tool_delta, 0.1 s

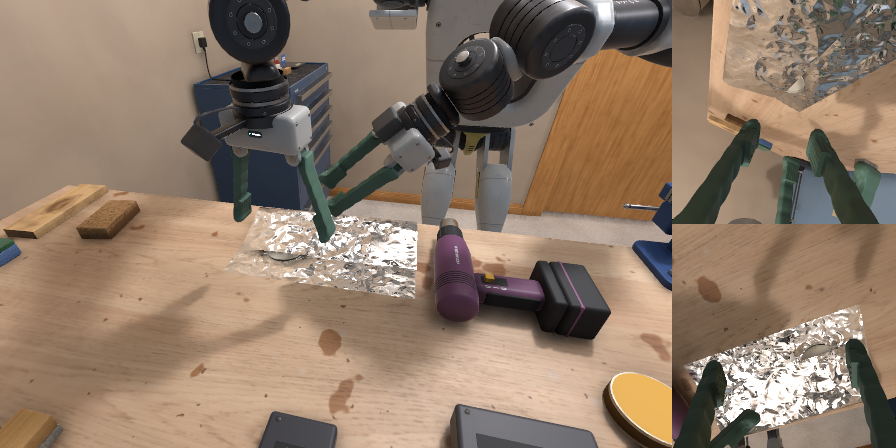R -80 261 396, 3 100 7, -92 0 38, 124. L -8 253 466, -74 66 7, 11 23 -97, 50. Camera 391, -1 56 83, 100 1 0

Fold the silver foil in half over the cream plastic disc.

R500500500 L500500499500500500500
